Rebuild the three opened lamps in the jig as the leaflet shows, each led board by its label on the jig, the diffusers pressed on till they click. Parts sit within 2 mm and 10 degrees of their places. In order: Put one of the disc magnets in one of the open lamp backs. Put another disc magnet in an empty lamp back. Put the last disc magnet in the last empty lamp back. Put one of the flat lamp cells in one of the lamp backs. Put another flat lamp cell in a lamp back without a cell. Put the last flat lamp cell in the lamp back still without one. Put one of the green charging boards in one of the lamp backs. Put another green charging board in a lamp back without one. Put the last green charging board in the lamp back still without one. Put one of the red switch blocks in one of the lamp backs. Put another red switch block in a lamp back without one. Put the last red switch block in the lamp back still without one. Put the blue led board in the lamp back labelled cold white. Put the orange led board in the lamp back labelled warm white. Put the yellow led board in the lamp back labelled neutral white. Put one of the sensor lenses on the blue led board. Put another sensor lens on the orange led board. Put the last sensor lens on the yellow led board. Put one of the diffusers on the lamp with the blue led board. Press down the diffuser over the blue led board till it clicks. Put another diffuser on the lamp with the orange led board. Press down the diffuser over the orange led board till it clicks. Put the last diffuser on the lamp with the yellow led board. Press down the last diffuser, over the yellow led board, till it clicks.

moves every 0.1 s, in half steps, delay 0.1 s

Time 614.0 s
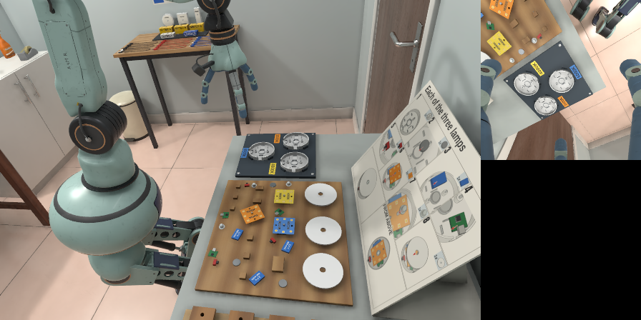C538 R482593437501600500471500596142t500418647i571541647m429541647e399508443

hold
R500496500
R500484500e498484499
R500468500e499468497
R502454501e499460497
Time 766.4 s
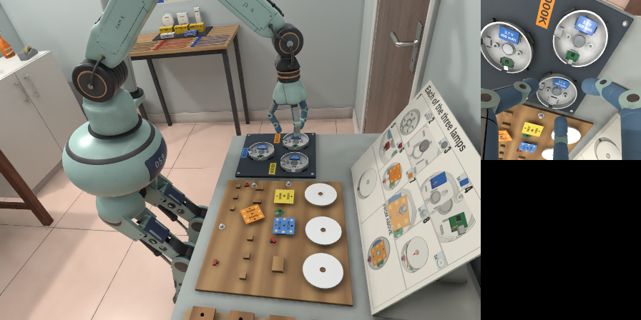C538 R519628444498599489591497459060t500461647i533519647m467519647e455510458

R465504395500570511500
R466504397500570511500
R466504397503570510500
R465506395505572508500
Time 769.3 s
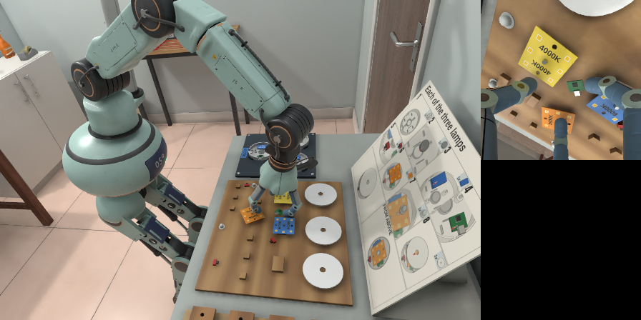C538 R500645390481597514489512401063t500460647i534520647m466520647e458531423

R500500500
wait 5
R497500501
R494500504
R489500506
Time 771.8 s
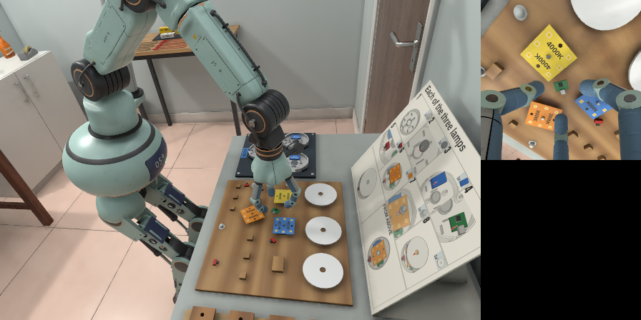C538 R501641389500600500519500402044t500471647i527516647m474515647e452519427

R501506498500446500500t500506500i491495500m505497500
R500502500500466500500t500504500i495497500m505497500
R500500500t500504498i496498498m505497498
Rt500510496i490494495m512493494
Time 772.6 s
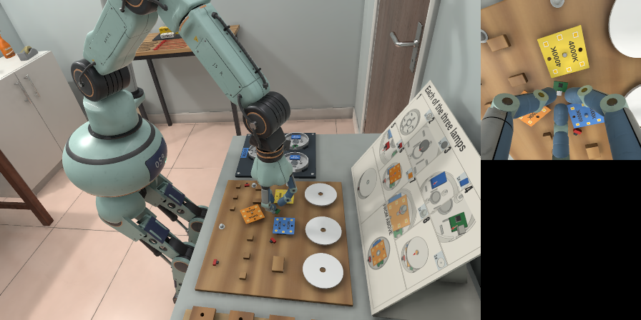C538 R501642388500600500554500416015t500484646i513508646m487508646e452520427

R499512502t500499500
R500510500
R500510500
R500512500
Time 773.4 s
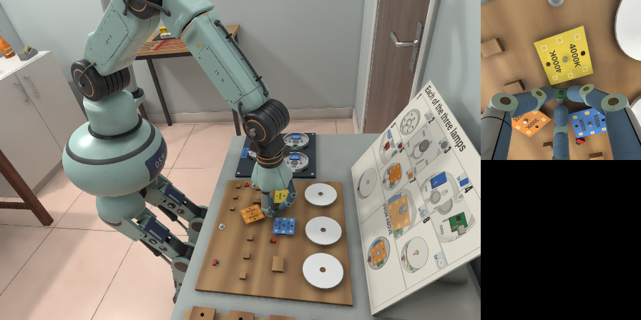C538 R501646388500600500552500415019t500482646i515509646m485509647e454522426

R500506500
R500506500
R500508500
R500500500m499501500
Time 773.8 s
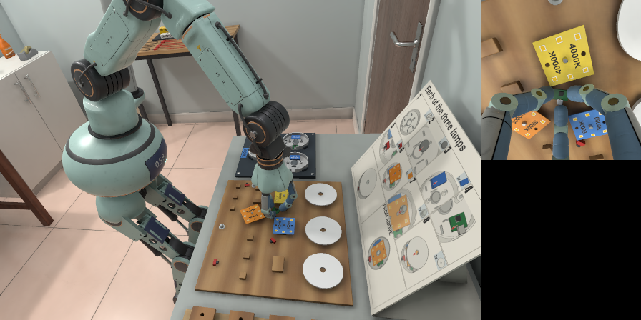C538 R501647388501600500552500415019t500482646i515508646m485508646e454522426

Ri501501500
hold
hold
hold
hold
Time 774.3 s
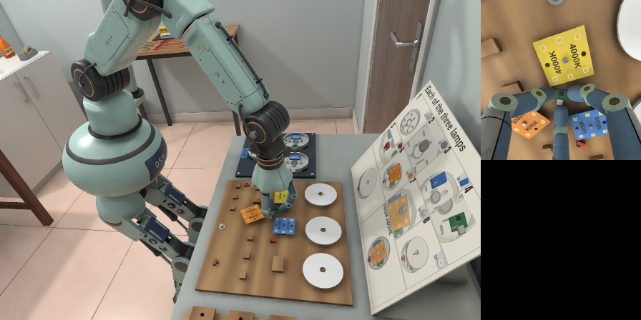C538 R501647388500600500552500415020t500482646i516509646m485509646e454522426

Rt500505500i496498500m504498500
hold
Rt500505500m504497500
R502502501t500505500i496498500m504497500
Rt500501500i499499500m501499500
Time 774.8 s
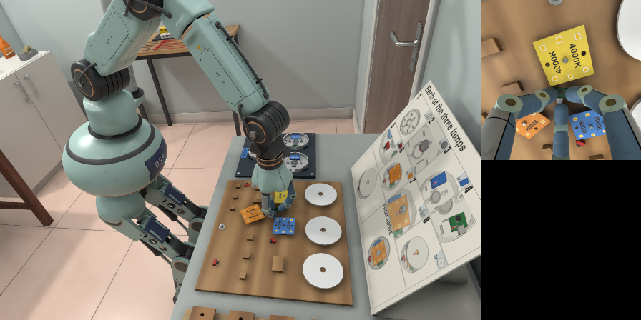C538 R501647388500600500552500415013t500486647i513508647m488507647e454522426

Rt500504498i495497497m505497497
R500502500t500507496i492494495m508495495
Rt500507496
hold
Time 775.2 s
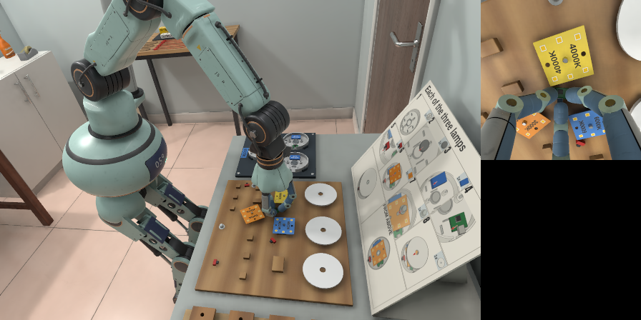C538 R501647388500600500552500415010t500487647i512508647m490506645e454522426

hold
R500498500
R498496499
R490496498
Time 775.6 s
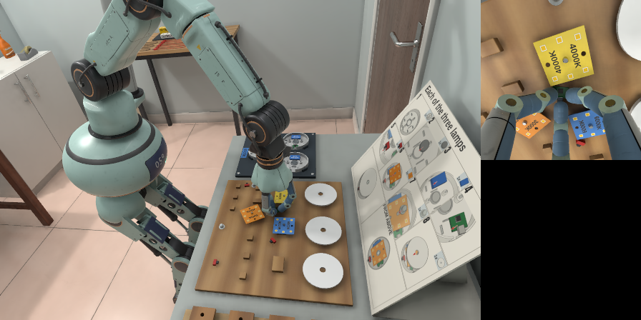C538 R501647388500600500552500415009t500487647i512509647m491505645e454522426

R481498499
R485502499
R494504500
hold
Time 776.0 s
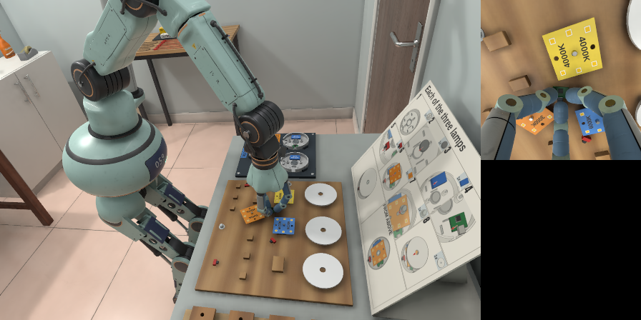C538 R498647388501600500552500415009t500487647i512509647m491505645e453521426

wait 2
Rt500505497i494495496m503498498
Rt500500499i499497498m499501500
Rt500495500i504500500m493504502
Rt500493500i506502500m491505502
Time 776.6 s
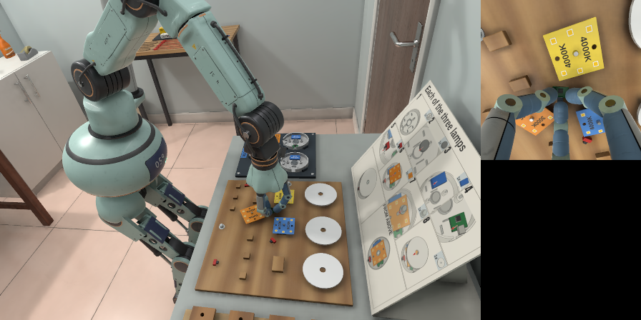C538 R498647388500600500552500415009t500486646i512509646m491505645e453521426

Ri506503501
hold
hold
hold
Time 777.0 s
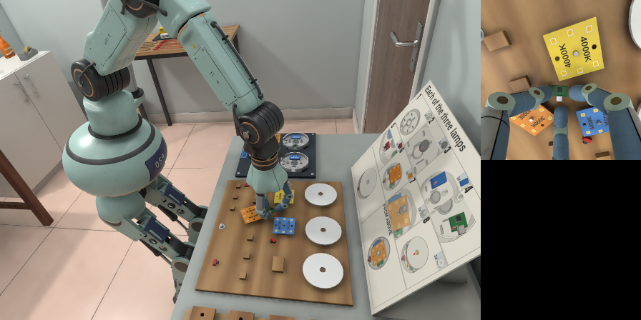C538 R498647388500600500552500415024t500480646i517510647m483510647e453521426

R500494500
R500486500
R500478500
R500476500
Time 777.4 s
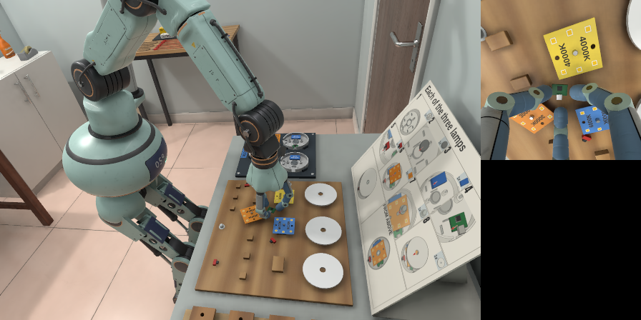C538 R498645388500600500552500415025t500480646i518511647m482510647e452520426

R500482500
R500492500
hold
hold
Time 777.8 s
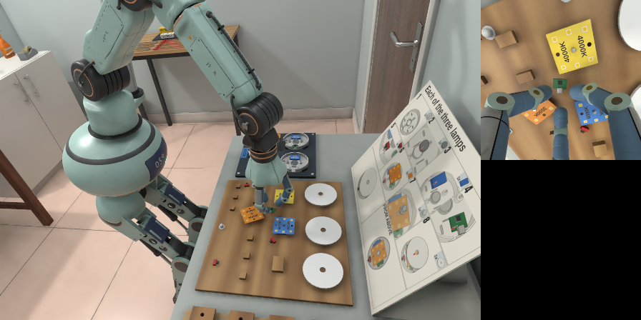C538 R498642388500600500552500415025t500480646i518511647m482510647e451518427

R503500503502492501500t500499500m499501500
R505502508501484503500
R503502508499488502500
hold
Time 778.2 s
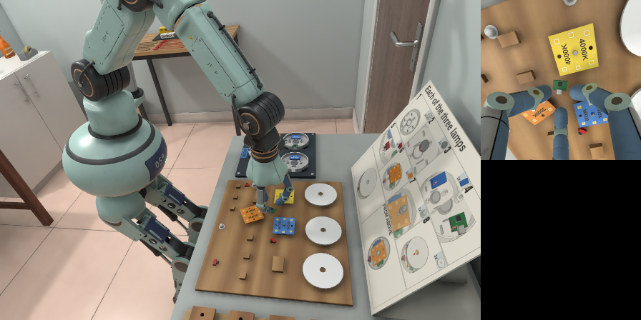C538 R499642389499600501557501418026t500479646i518511647m482511647e451518427

hold
hold
R500502500
R498508499501500498500
R498510499
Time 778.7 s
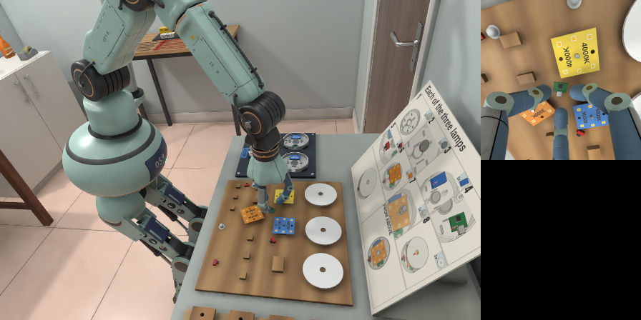C538 R499642389499600500559500419026t500479646i518511647m481511647e451518428

R498512499
R500512500
R500512500
R500510500
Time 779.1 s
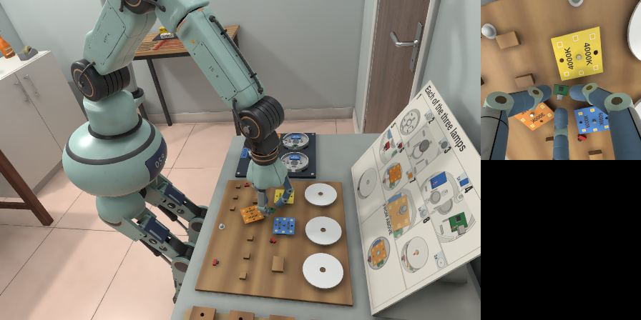C538 R498645389500600500559500419026t500479646i518511647m481511647e452520427

R499508502
R499506502
R500506500
R500506500
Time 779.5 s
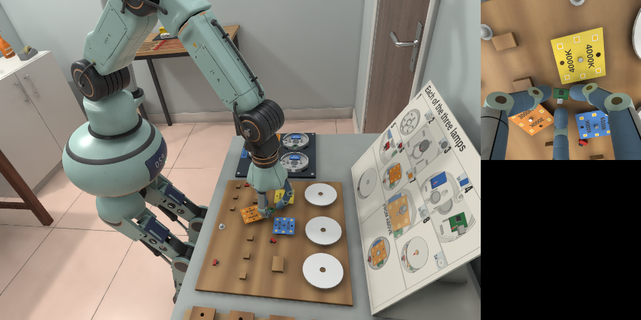C538 R498646390500600500559500419026t500479646i518511647m481511647e453521426

R500506500
R500506500
R500500500i501500500
hold
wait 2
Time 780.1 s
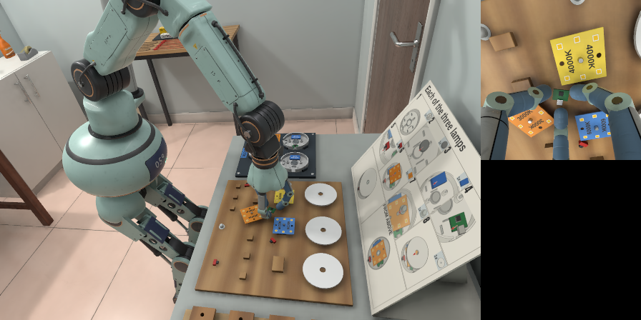C538 R498647389500600500559500419027t500479646i518510647m481511647e453521426

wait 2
Ri499500500m501499500
Rt500504500i496498500m504497500
hold
Rt500504500i496497500m505497500
Rt500504500i496497500m505497500
Rt500504500i496497500m505497500
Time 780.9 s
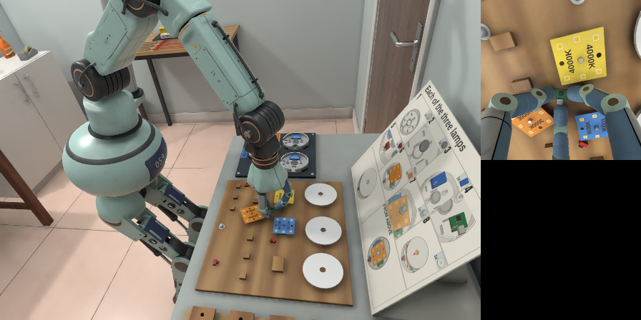C538 R498647389500600500559500419018t500483646i514508647m485508647e453521426

Rt500504501i495498500m505497500
Rt500504500i495498500m506497499
Rt500501500i498499499m503498499
Rt500504497i494496496m507496496
